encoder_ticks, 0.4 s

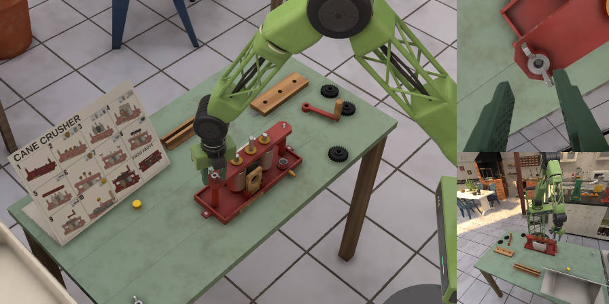R joints 1 40 112 -1 28 56, 796 -19 155, 0 -1 -100, -84 -54 0, 40. Torso joints 716. Base. Camera 585 1069 1499, 10 -66 -74, -99 -16 1
2064,2498,3322,2041,2369,2689,40,716,0,0,2048

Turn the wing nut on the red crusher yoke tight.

2056,2517,3272,2045,2406,2612,40,716,0,0,2048
